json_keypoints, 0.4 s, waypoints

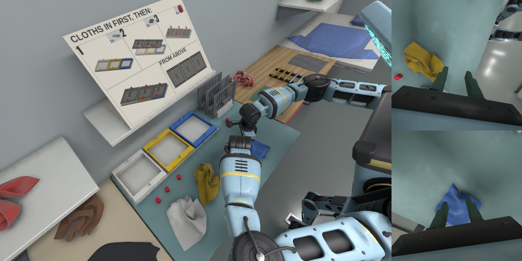R 524 82 66, -1 0 -100, 75 -66 0, 41. L 437 294 133, -1 0 -100, -100 0 1, 40. Base. Camera 280 601 821, 50 -41 -76, -71 -69 -9
{"right": {"points": [525.1, 82.0, 186.4, 501.1, 101.8, 66.5, 546.8, 61.3, 66.2]}, "left": {"points": [437.6, 293.7, 253.5, 406.3, 293.9, 133.7, 466.8, 294.1, 133.2]}, "base": [0.0, 0.0, 0.000]}

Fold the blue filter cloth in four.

{"right": {"points": [529.5, 90.0, 173.7, 507.6, 111.1, 53.7, 551.0, 68.3, 53.7]}, "left": {"points": [437.6, 293.7, 253.5, 406.3, 293.8, 133.7, 466.8, 294.1, 133.2]}, "base": [0.2, 0.1, 0.000]}
